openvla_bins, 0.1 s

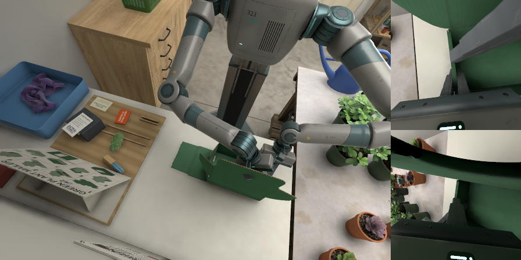R 292 205 812, 51 61 60, -79 5 61, 0. L 309 218 885, -19 81 56, -94 -31 13, 9. Base. Camera 875, 5 -53 -85

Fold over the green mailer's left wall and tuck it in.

128 128 128 128 128 128 1 128 128 128 128 128 128 16 128 128 128
